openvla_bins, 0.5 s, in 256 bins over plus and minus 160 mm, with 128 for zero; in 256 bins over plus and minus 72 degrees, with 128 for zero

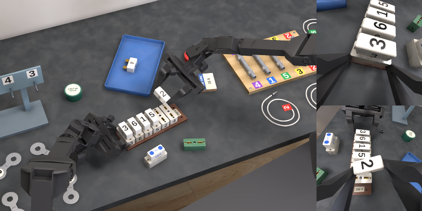R 16 -34 1576, -64 67 38, -66 -73 18, 49. L -112 98 1578, 55 16 82, 56 66 -51, 65. Camera 1309, 3 -63 -78

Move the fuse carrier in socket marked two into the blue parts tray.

132 70 153 199 77 107 151 128 128 128 128 128 128 227
